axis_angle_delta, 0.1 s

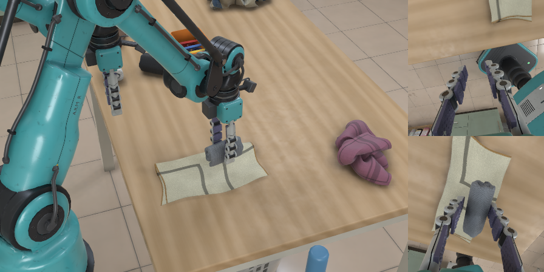R 511 -308 85, 0 -1 -100, -58 -81 1, 44. L 455 -55 181, 0 0 -100, -70 -72 0, 34. Camera -363 -686 937, 68 33 -65, 43 -90 -1

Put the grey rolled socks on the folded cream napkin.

right position: -0.4 2.5 -3.8; rotation: 0.97 0.23 0.05 0.4; gripper: 3.9
left position: 0.0 0.0 0.0
